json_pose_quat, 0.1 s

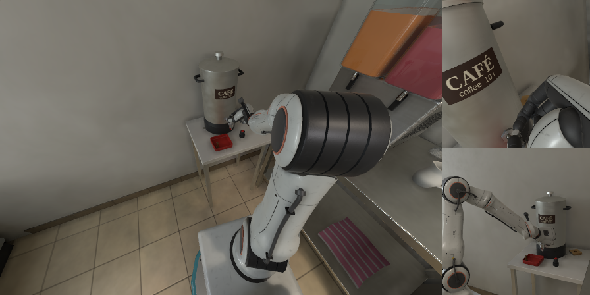R 672 -112 180, 60 53 -61, 66 -75 0, 0, tips 25 50 155, 26 78 156, 9 64 89, -14 61 79, -31 59 72. Base. Camera 17 134 692, 64 -19 -74, -28 -96 0
{"arm": {"position": [0.672, -0.112, 0.180], "rotation": [0.157, -0.839, -0.314, -0.415], "gripper": 0.000, "thumb": [0.025, 0.050, 0.155], "index": [0.026, 0.078, 0.156], "middle": [0.009, 0.064, 0.089], "ring": [-0.014, 0.061, 0.079], "little": [-0.031, 0.059, 0.072]}, "base": [0.000, 0.000, 0.000]}

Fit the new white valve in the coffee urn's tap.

{"arm": {"position": [0.672, -0.112, 0.175], "rotation": [0.157, -0.839, -0.314, -0.416], "thumb": [0.025, 0.053, 0.154], "index": [0.027, 0.074, 0.154], "middle": [0.009, 0.063, 0.089], "little": [-0.030, 0.059, 0.073]}}
